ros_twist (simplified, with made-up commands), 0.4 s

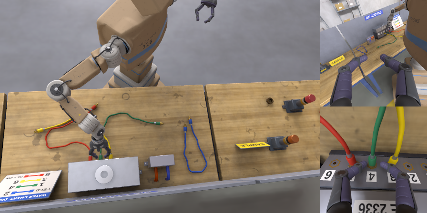R 237 -676 80, 30 -35 -89, 76 65 0, 31, tips 0 -24 146, 0 23 147. L 262 252 358, 23 -94 -25, -96 -17 -24, 30, tips 0 24 146, 0 -23 147. Base. Camera 430 -712 1426, -6 33 -94, 82 55 14

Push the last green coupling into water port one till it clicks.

right_twist: {linear: {x: 0.073, y: 0.184, z: 0.088}, angular: {x: 0.06, y: 0.10, z: 0.55}}
right_gripper: {position: 0.031}
right_thumb: {thumb_x: 0.000, thumb_y: 0.000, thumb_z: 0.000}
right_index: {index_x: 0.000, index_y: 0.000, index_z: 0.000}
left_twist: {linear: {x: 0.000, y: 0.001, z: 0.000}, angular: {x: 0.00, y: 0.00, z: 0.00}}
left_gripper: {position: 0.031}
left_thumb: {thumb_x: 0.000, thumb_y: 0.000, thumb_z: 0.000}
left_index: {index_x: 0.000, index_y: 0.000, index_z: 0.000}
cmd_vel: {linear: {x: 0.000, y: 0.000}, angular: {z: 0.000}}
